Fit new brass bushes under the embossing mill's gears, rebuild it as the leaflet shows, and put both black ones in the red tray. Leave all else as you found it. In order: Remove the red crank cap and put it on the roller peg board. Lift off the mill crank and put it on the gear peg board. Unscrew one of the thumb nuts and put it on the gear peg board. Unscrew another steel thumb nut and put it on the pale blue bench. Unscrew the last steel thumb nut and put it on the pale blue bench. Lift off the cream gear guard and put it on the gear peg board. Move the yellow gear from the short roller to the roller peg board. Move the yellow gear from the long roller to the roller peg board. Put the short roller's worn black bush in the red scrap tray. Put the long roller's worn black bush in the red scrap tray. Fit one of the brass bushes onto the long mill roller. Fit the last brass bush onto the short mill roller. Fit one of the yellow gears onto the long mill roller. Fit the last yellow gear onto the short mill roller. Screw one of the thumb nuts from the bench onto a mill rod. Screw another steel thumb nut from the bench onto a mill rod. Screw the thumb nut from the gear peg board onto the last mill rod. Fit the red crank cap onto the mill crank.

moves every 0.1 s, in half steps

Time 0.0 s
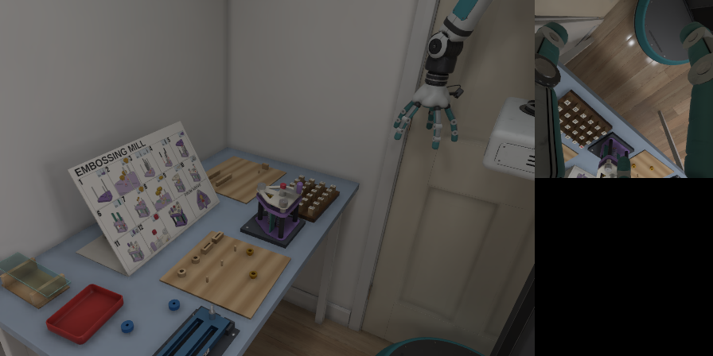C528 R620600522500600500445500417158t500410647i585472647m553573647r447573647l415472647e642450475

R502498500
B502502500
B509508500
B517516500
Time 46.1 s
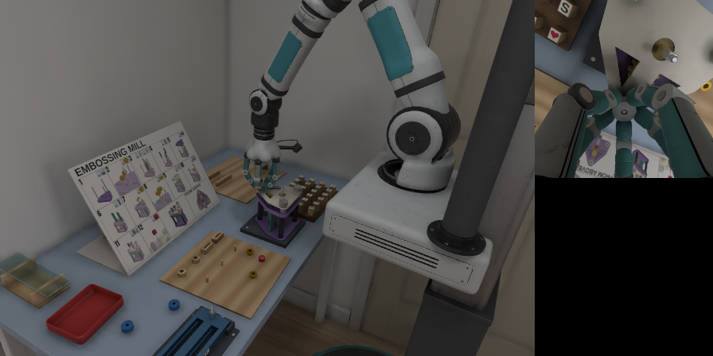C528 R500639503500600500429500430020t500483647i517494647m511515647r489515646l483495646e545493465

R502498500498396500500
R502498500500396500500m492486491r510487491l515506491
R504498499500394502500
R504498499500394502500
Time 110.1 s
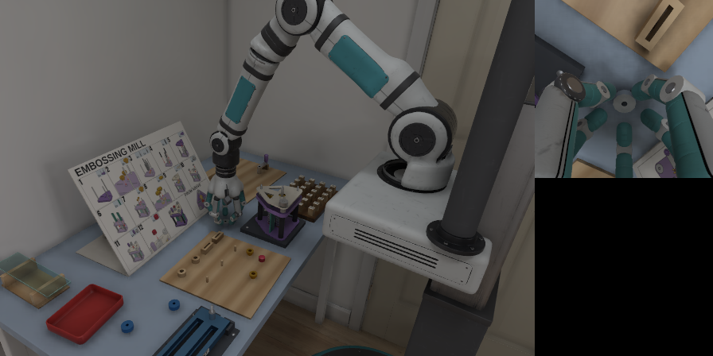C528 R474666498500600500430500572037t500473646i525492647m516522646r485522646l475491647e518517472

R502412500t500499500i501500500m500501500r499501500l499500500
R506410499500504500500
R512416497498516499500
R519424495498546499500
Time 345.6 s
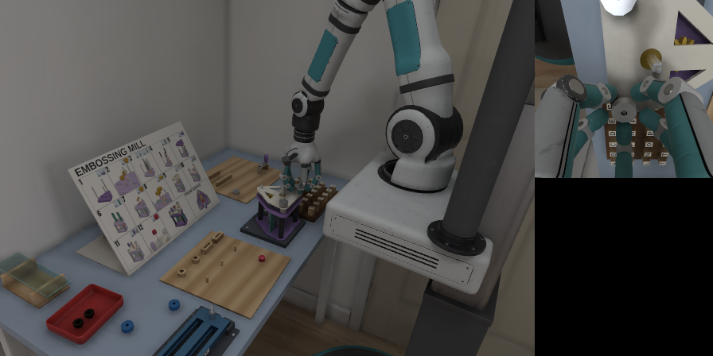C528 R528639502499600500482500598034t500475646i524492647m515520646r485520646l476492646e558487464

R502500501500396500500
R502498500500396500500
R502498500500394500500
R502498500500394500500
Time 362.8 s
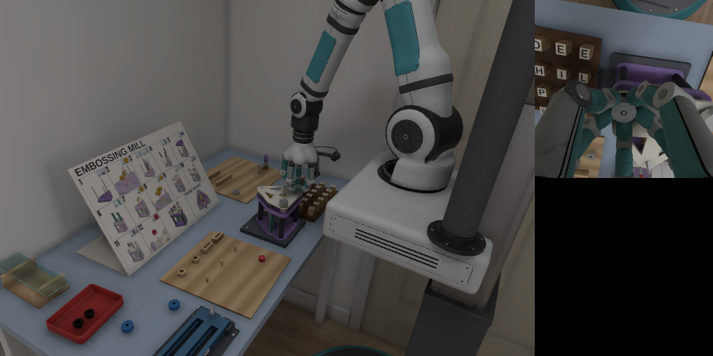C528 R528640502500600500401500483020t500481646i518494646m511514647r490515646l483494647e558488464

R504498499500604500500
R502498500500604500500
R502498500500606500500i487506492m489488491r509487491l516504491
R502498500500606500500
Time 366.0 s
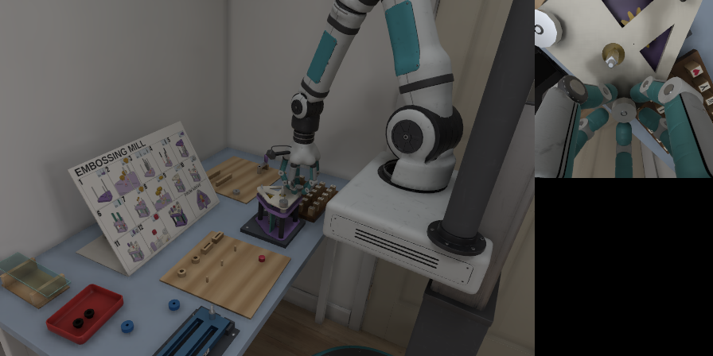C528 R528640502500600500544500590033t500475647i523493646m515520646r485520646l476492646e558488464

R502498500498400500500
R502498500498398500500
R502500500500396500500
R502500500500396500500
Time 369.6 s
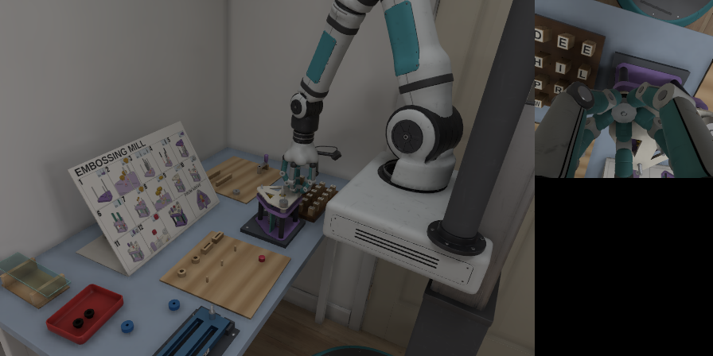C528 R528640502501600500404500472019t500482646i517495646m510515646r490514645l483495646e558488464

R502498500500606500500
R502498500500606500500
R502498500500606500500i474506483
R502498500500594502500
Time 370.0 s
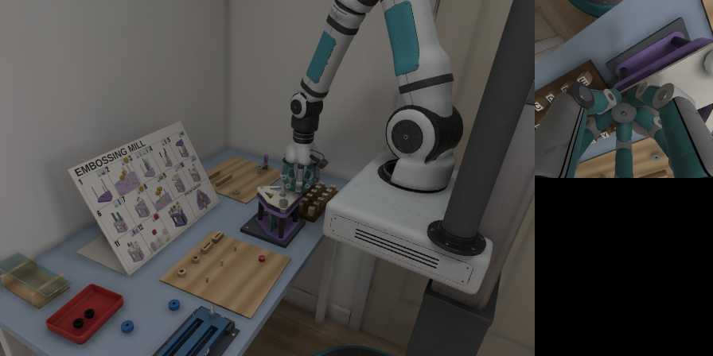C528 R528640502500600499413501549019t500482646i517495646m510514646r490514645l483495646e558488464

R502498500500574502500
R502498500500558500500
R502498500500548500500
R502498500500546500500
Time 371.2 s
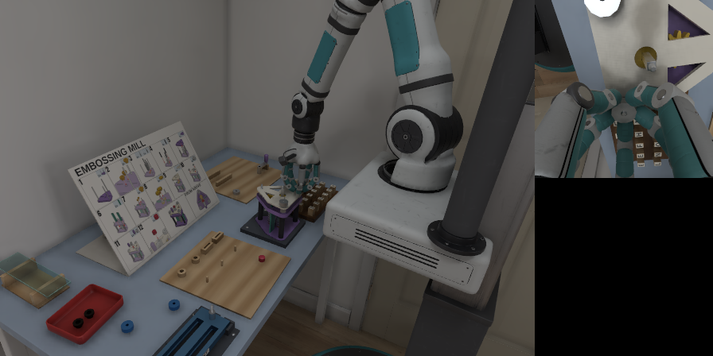C528 R528640502499600499502501600019t500482646i517493646m512513646r491515645l483496646e558488464

R502498500502528500500m482482483r510478485l526501484
R502498500502518500500
R502498500500516500500
R502498500500516500500
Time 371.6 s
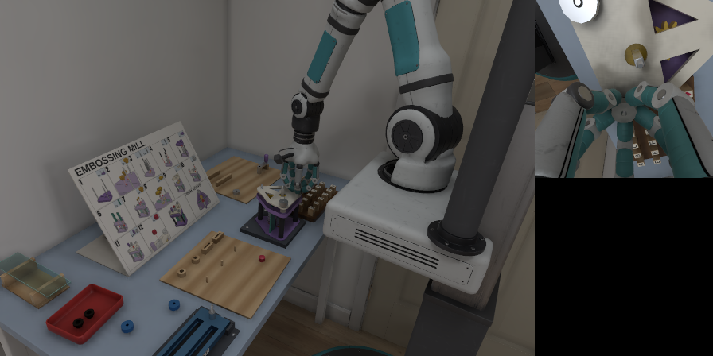C528 R528640502500600500521500598019t500482646i517493646m511513646r491515645l483496646e558488464

R502498500500516500500i476512483m481482484r509477485l526500484
R502498500500522500500
R502498500500536500500
R502498500500544500500
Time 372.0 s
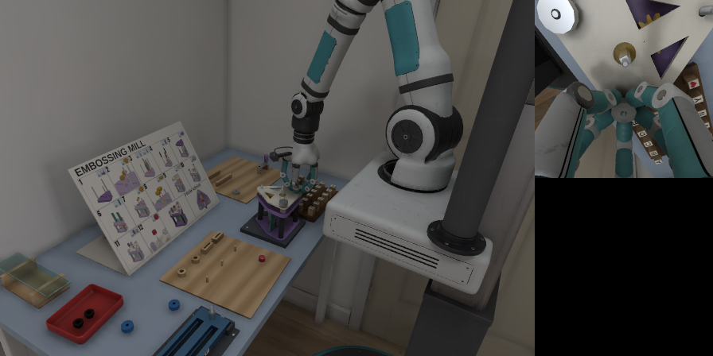C528 R528640502500600500540501592019t500482646i517494646m511514646r490515645l483495646e558488464

R502498500502546500500
R502498500502540500500
R502498500500528500500l527499484
R502498500500520500500
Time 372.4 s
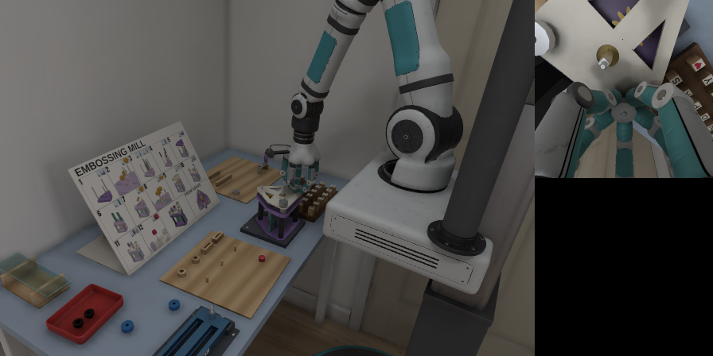C528 R528640502500600500562500579019t500482646i517494646m511514646r490515645l483495646e558488464

R502498500500516500500
R502498500500516502500
R502498500500518500500
R502498500502524500500t501519488i477513483m480483483r508476485l527499483
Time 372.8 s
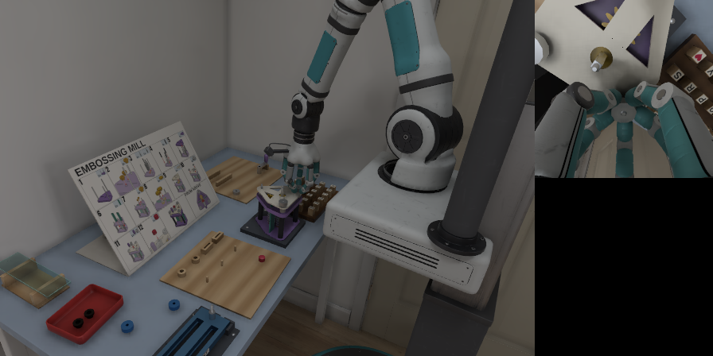C528 R528640502500600500571500571019t500482646i516493646m512513646r491515645l483495646e558488464

R502498500502536500500
R502498500500494500500t501519488l525504483
Rr508475484l524507484
hold
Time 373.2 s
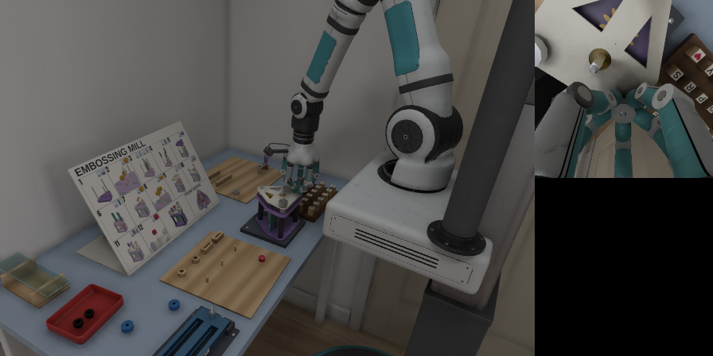C528 R527640502500600500570500571019t500483646i516495645m509515646r488515646l485490646e558488464

Rt501519489i478511484m483481484l523511484
R504498499
Rt501513493i484507490m488486490r509483490l517508490
Rt500504498i495502497m496496497r502494497l505502497
Rt500499500i501500500m500501500r499500500l500499500
Rr499500500l500499500
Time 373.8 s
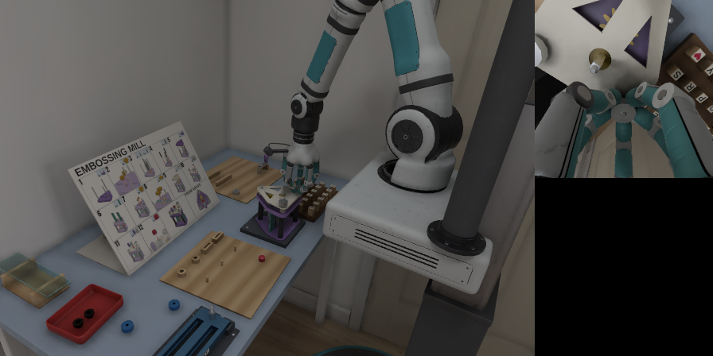C528 R528640502500600500571500571023t500481647i518494646m511516646r488516646l483490646e558488464

Rr499500500l500499500
Rt500500499i500501499m500501499l499500499
Rt500497499i502500499m501503499r498502499l497499499
Rt500495500i505499500m503504500r497504500l494500500
Rt500495500i506498500l495502501
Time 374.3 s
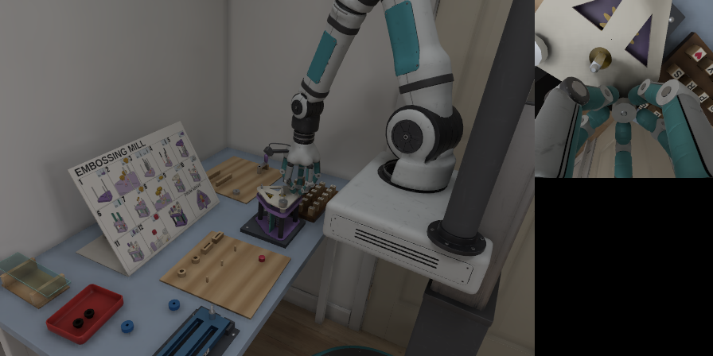C528 R528640502500600500571500571030t500477646i521493646m513519646r486519646l479489646e558488464

Ri504499501r499502501
R502496500t500499500l498502500
R502484500
R500472502500498500500l499501500
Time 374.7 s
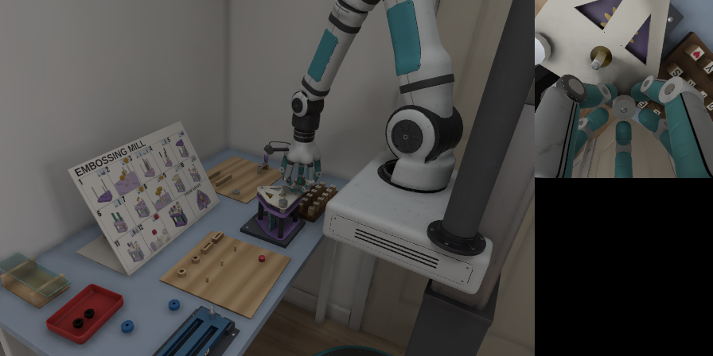C528 R528638502500600500571500571033t500475646i524493647m514520646r485520647l477491646e559487463

R494464508500490500500
R482462517500478500500t500498501i502499500m502502501r499502500l497500501
R459474535498458500500t500498500m502502500
R439488552498438500500t500498500
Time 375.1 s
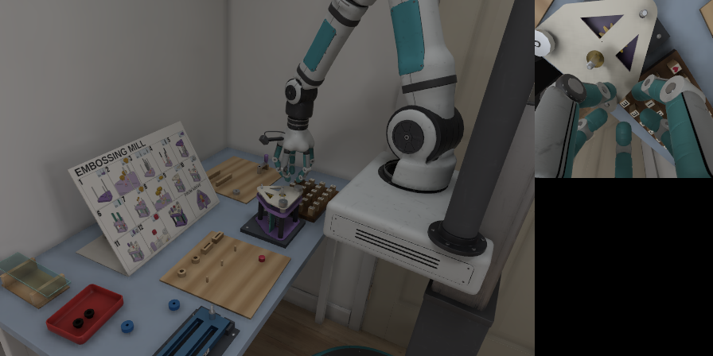C528 R521632507499600500552501586037t500473647i526492647m515522646r484521647l475492647e560486461

R425498564500422500500m501501500l499500500
R422504567500410500500
R424508566500404500500
R429510563500402500500
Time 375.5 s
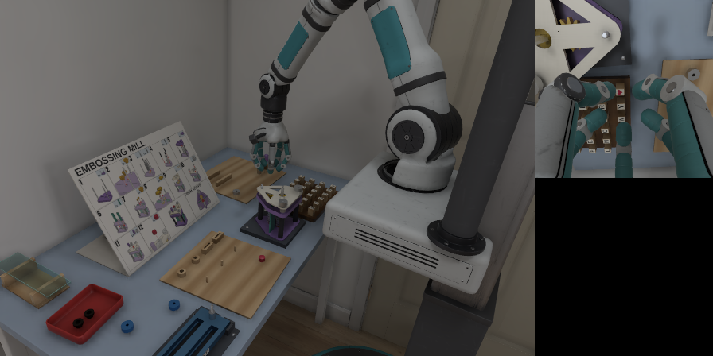C528 R506633520500600499495501600038t500473646i526492647m516522646r484522647l474492647e550493471

R431516561500404502500
R432522558500404502500
R434530558500404502500
R435540555500406502500
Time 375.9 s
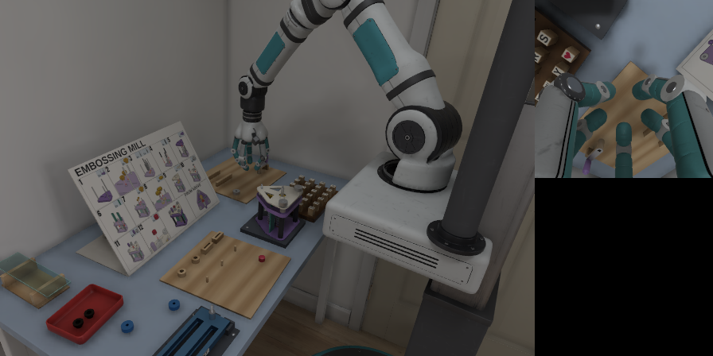C528 R491638533501600499430501571038t500473646i526492647m516522646r484522647l474492647e540504480

R444550547502414501500
R456558538502424501500
R470564528500436502500
R482564517500448502500
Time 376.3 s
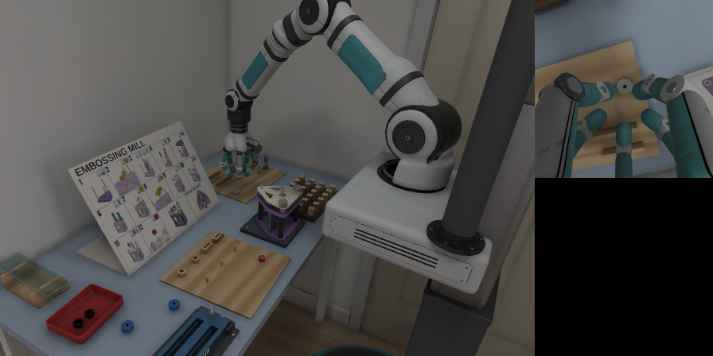C528 R480651542501600499402501520038t500473646i526492647m516522646r484522647l474492647e531518489

R492548508502464501500
R499530502502480501500
R500512500
hold
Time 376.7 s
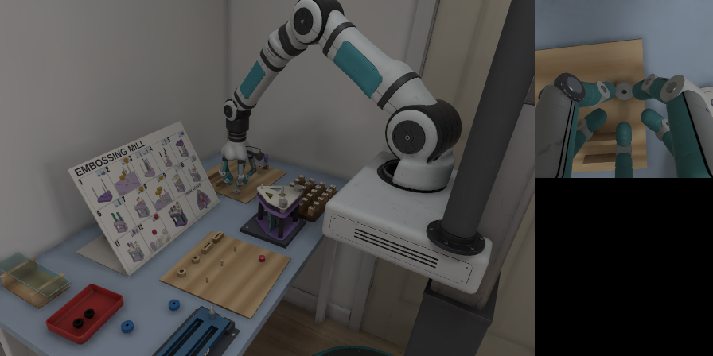C528 R479659543500600500400500502038t500473646i526492647m516522646r484522647l474492647e528524491

R502498500500500500500
hold
R502500500
R502510500
R502524500
R502538500
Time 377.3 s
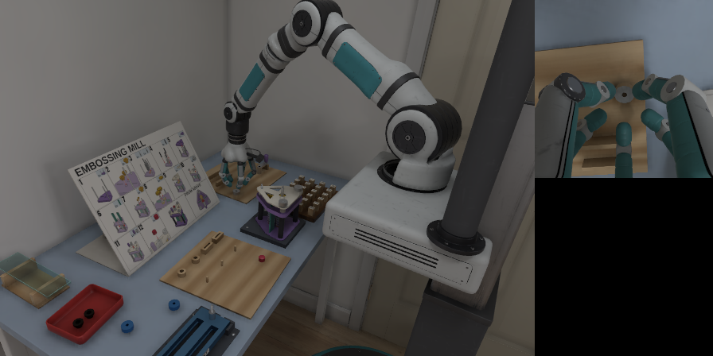C528 R479660544501600500400501502038t500473646i526492647m516522646r484522647l474492647e527525492

R502544500t500502500i498501500m499498500r502498500l502501500
R502536500t500505500i495501500m497496500r503495500l505502500
R502522500r503495500
R502508500t500505500i495502500m497496500r504495500l505501500
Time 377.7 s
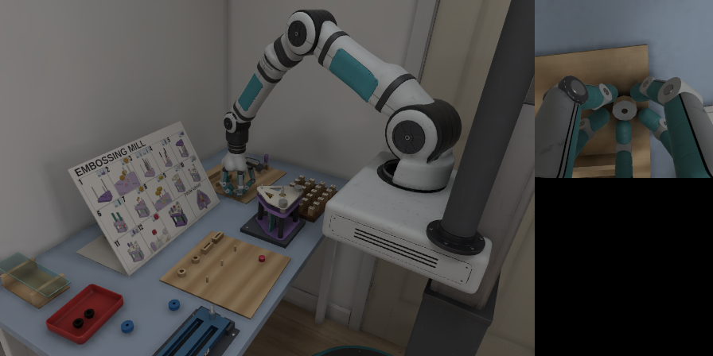C528 R479669544501600500400501502030t500477647i523492647m514519647r486518647l477493647e526531494

Rt500505500i495502500m497496500r504495500l506501500
Rt500505500i495502500m497496500r504495500l506501500
Rt500505500i494502500m497496500l506502500
Rt500500499i499500500m500499500r501499499
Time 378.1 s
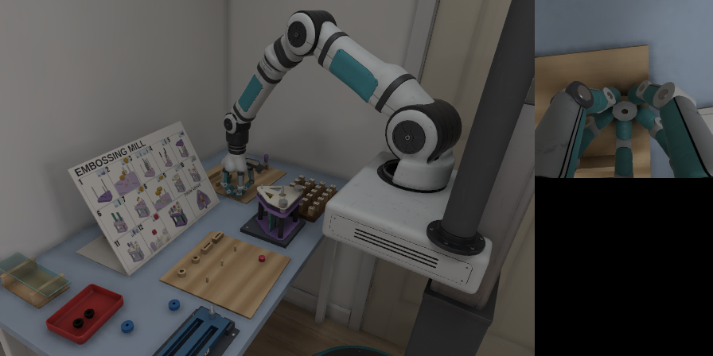C528 R479669544501600500400501502023t500481647i519494648m512517647r489515648l482494648e526531494

Rt500505497i493502496m496494496r506493495l507503496
Rt500509495i487504492m492489493r509488492l512504492
Rt500512494i483506490m490486491r511484490l515505490
R502496500m490487491r510485490
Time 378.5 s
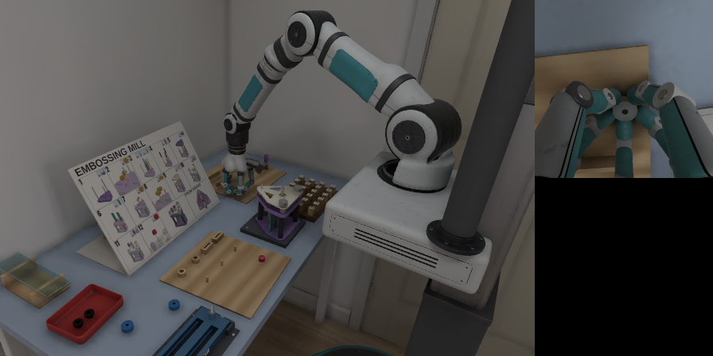C528 R479670544501600500400501502021t500482646i518494647m512516647r490514647l484495647e526531494

R502486500t500510495
R501470498500494500500
R503446495500474500500
R504428493500452500500
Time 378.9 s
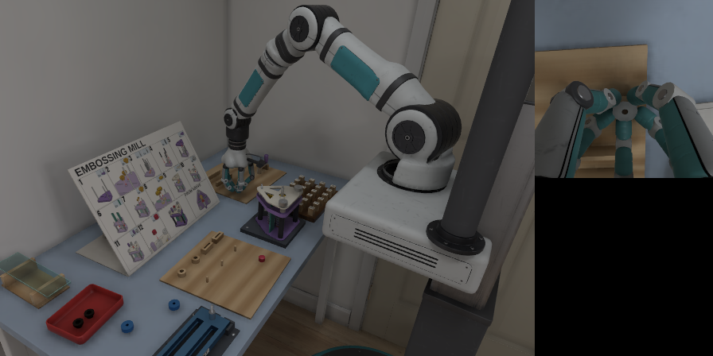C528 R479665543501600500400501498020t500482646i518494647m512515646r490514647l484494646e527526492

R509418485500432500500
R513416476500420500500
R520420464500412500500
R526430456500408500500
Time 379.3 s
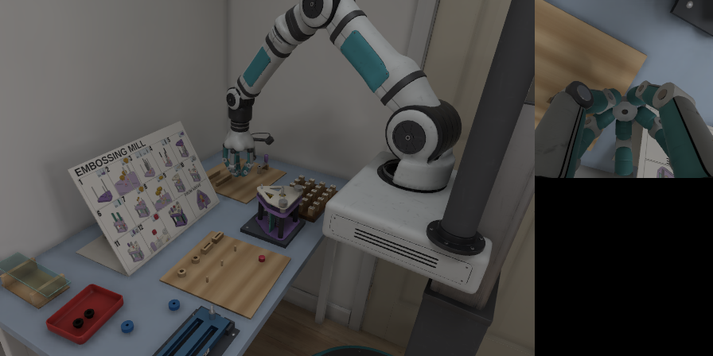C528 R482646538500600501420500440020t500482646i518494647m512515646r490514647l484494646e533512485

R528442448500406498500
R531452441498406499500
R535460436498406499500
R538468431500406500500
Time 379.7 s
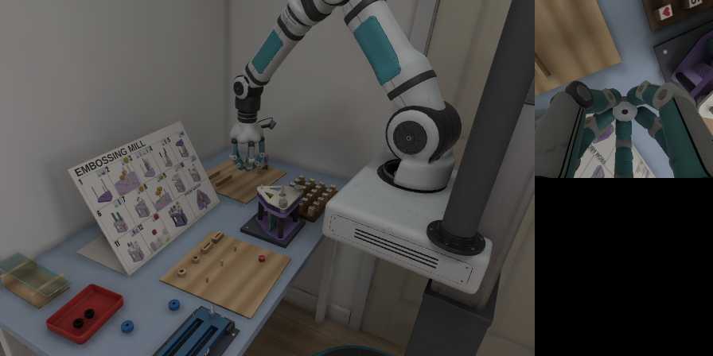C528 R488635526500600501479501402020t500482646i518494647m512515646r490514647l484494646e540500475

R541476426500406500500r511487491l514504492
R545482423500410500500
R541488426498422499500
R535492436498440499500
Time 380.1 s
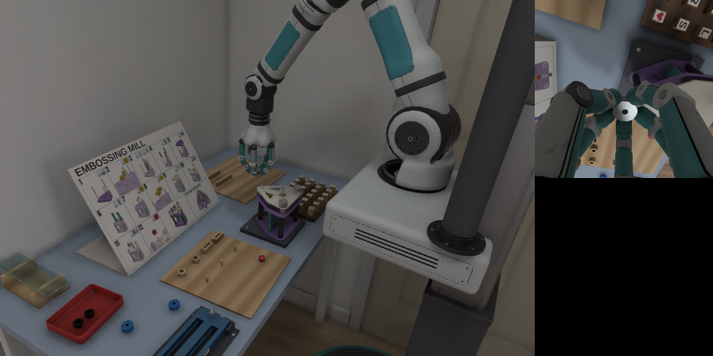C528 R496632511499600501538501407020t500482646i518494647m512515646r490514647l484494646e547492465

R526496454498460500500
R516498473500478500500
R510498489500492500500
hold
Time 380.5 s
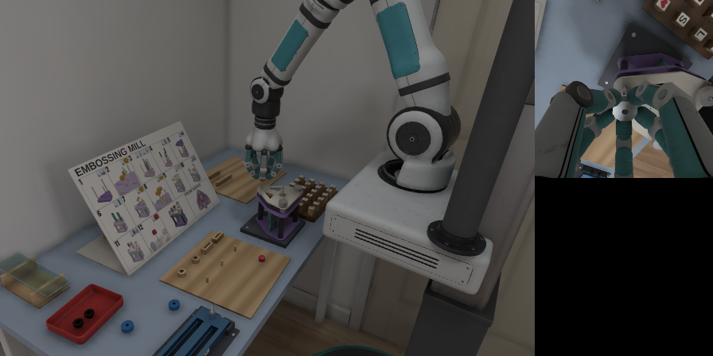C528 R500631502500600501561501421020t500482646i518494647m512515646r490514647l484494646e550489461

hold
hold
R502502500
R502506500i484507491m489488492
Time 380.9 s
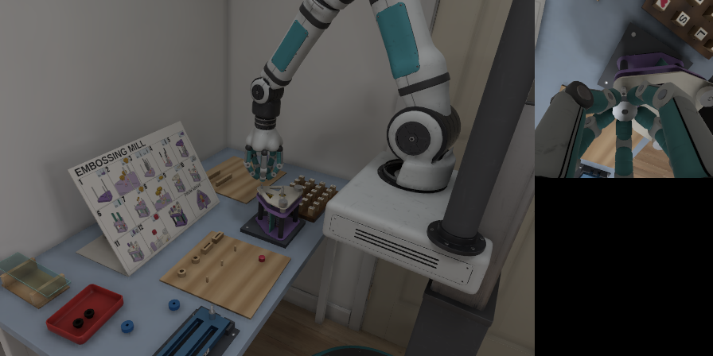C528 R500632502500600500561500421020t500482646i518494647m512515646r490514647l484494646e550489461

R500508502
R500508502
R502508501
R502508501
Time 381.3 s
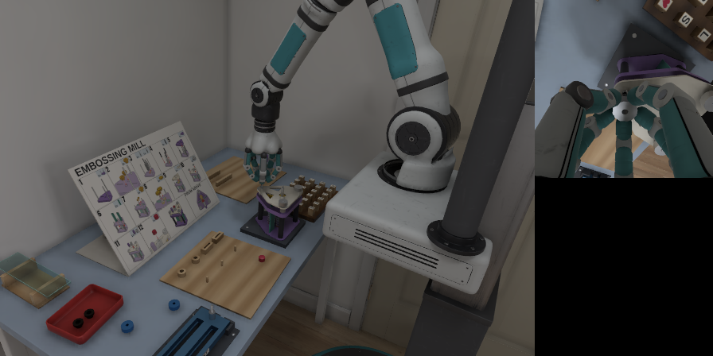C528 R500634502500600500561500421020t500482646i518494647m511516647r490514647l484494646e548490462

R502510501
R502510500
R502506500
R502504500
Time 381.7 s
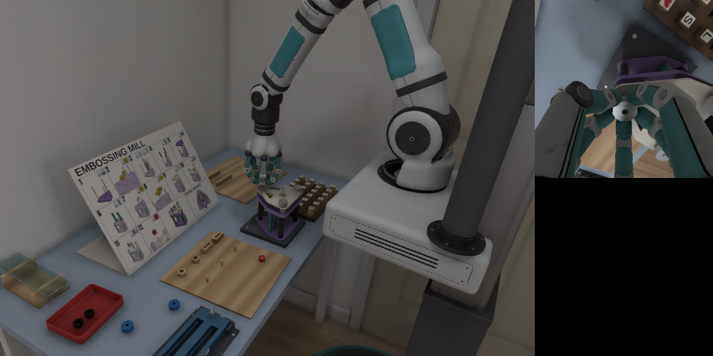C528 R500636502500600500561500421020t500482646i518494647m511516647r490514647l484494646e547491463

R502504501
R502504501
R502504500
R502506500
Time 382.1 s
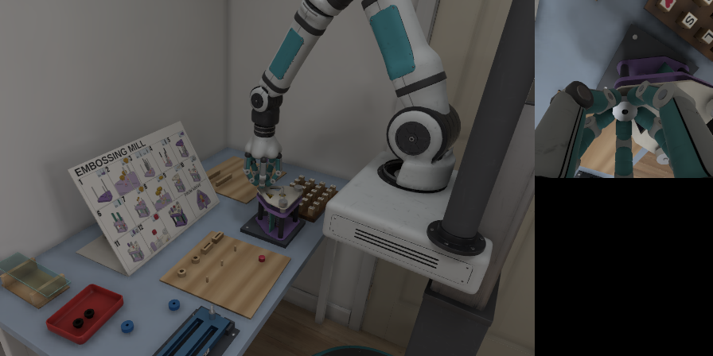C528 R500637502500600500561501421020t500482646i518494647m511516647r490514647l484494646e546492464

R504508499
R504508501i484507490m490487491
R502506501
hold
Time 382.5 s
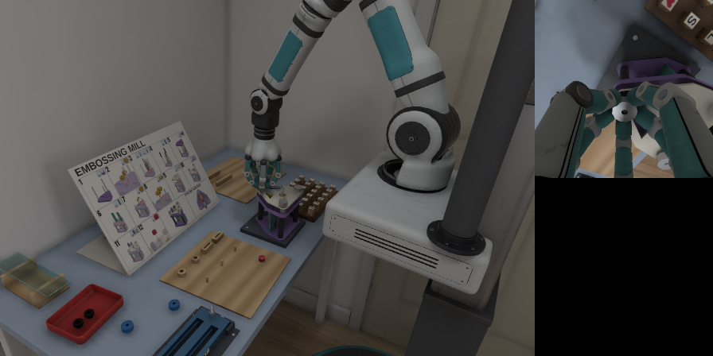C528 R500639503500600500561500421020t500482646i518494647m511515646r489514647l484494647e545493465

hold
R504500499500524500500
R504500499500550500500
R504500499500576500500
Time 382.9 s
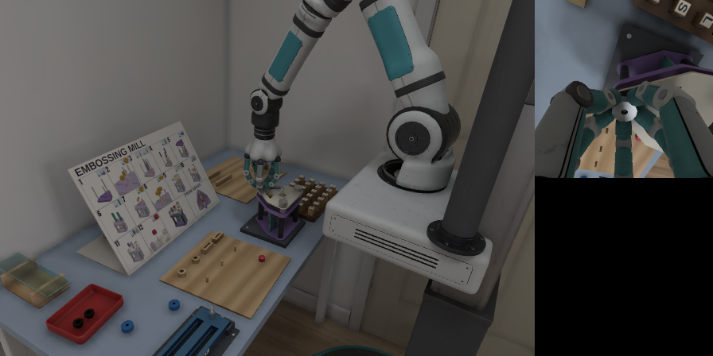C528 R500639503500600501539501408020t500482646i518494647m511515646r490514647l484494647e545493465

R504500499500594500500
R504500499500604500500
R504500499500606500500
R504500499500606500500
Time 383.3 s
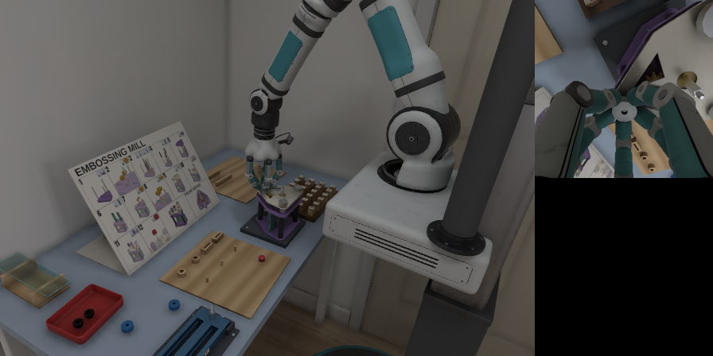C528 R500639503500600501463501407020t500482646i518494646m511515646r489514647l484494647e545493465

R504500499500606500500
R503500497498606500500
R503500497498604500500
R504500499500606500500
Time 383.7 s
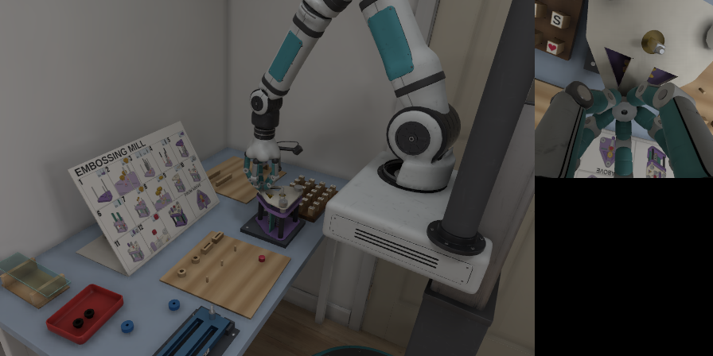C528 R500639503500600500408500461020t500482646i518494646m511515646r489514647l484494647e545493465

R503500497500606498500
R501500498500606500500
R501500498500604500500
R501500498500604500500
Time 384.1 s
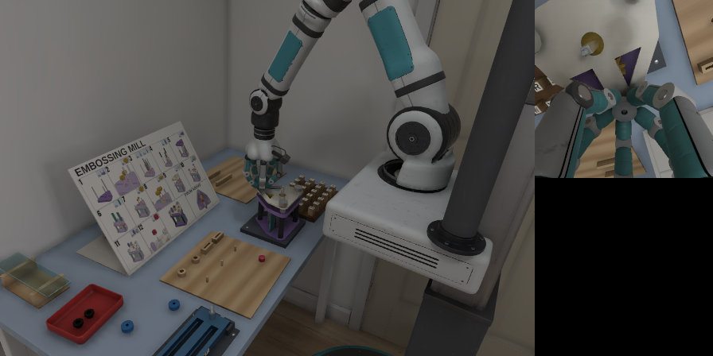C528 R500639503500600501405500530020t500482646i518494646m511515646r489514647l484494647e545493465

R502500500498606500500
R502500500498606500500
R502500500500604500500
R501500498500604500500
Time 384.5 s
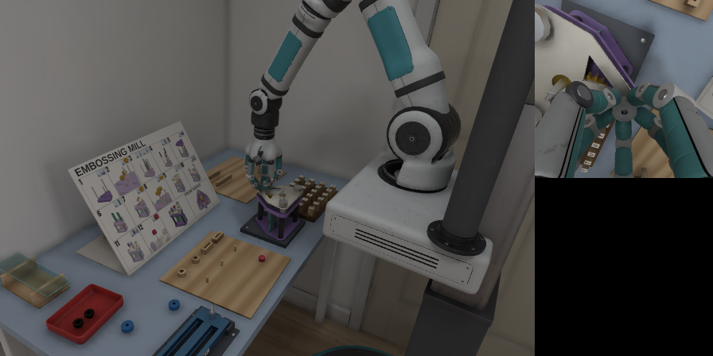C528 R500639503501600500463501593020t500482646i518494646m511515646r489514647l484494647e545493465

R501500498500606500500
R502500500500606500500
R502500500500604502500
R502500500500606502500
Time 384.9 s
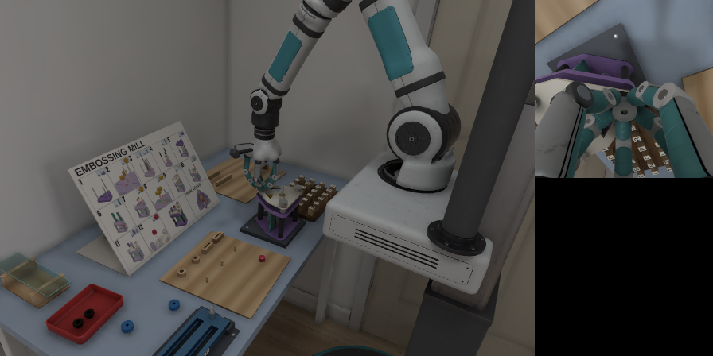C528 R500639502500600500541500591020t500482646i518494646m511515646r489514647l484494647e545493465

R502500500500606500500i485506492r512487491
R502500501500604500500
R502500501500604500500
R502500501500606500500
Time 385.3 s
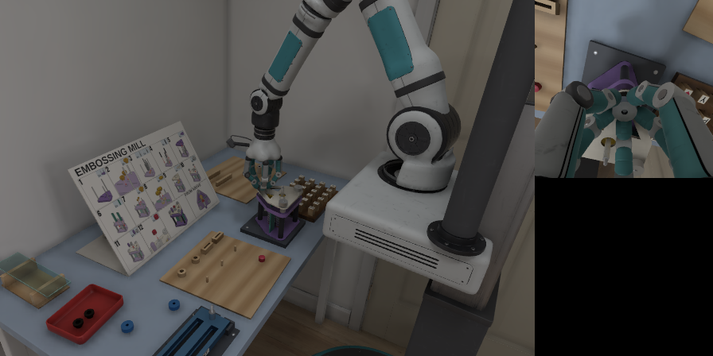C528 R500639502500600499594500534020t500482646i518494647m511515646r490514647l484494647e545493465

R502500501500606500500
R502500501502604500500t500509495i486506492m492489492r510488491l513504492
R502500501502590500500t500504498i494503497m496495497r505495497l506502497
R502500501500568500500t500499500i500500501m500500501r500500501l500500501
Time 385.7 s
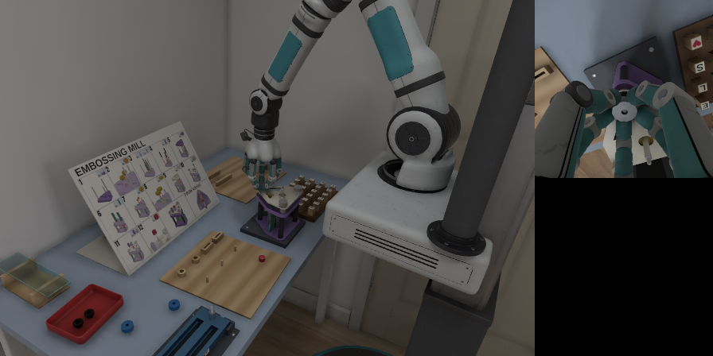C528 R500639502500600500593500464021t500481646i518494647m512515646r490515647l483494647e545493465

R502500501500526502500i501500500m500501500r500501500l499500500
R504500501500478502500t500499500
R502500501500436500500i501500499m500501499r500500499l500500499
R502500501500408500500t500498499i502499499m501501499r499501499l499500499
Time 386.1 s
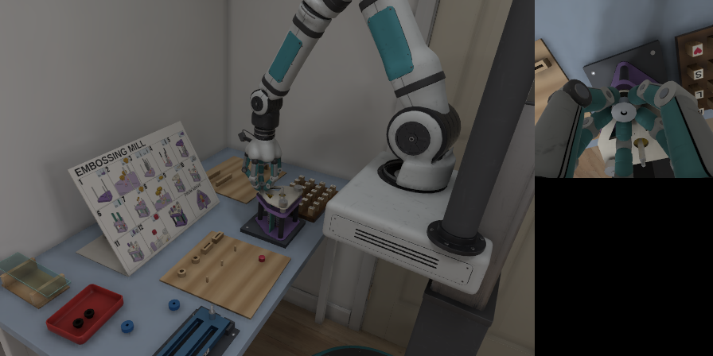C528 R500639502500600500599500488024t500480647i520494647m512517646r488516648l481493647e545493465

R502498500500396500500t500495499i505498499m503504500r497505499l494498499
R502498501500394500500t500495500i504499500r496506499l493498499
R502498501500394500500t500497500r497504499l495499500
R502498500500396500500t500500501r499501500l498500501
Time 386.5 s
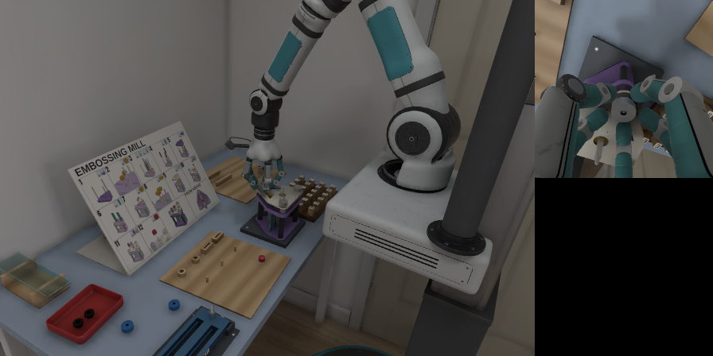C528 R500639503500600500578500563034t500475646i524492646m514520646r485521646l476492646e545493465

R502498500500396502500
R502498500500396500500l501500500
R502498501500394500500
R502500500498394500500
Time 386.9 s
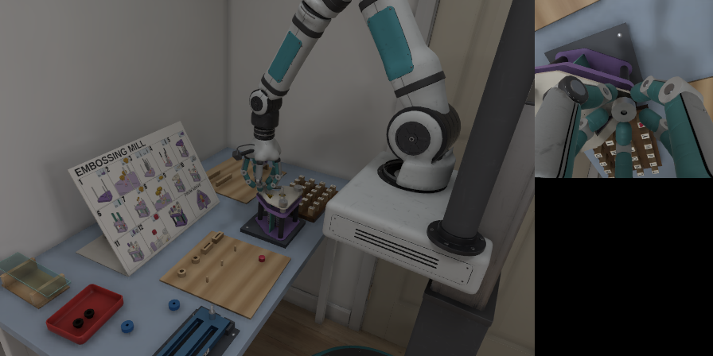C528 R500639503500600500519500598034t500475647i524492646m515521646r485520647l476492647e545493465

R502500500498396500500
R502498501500396500500
R502498501500394500500
R502498500500394500500
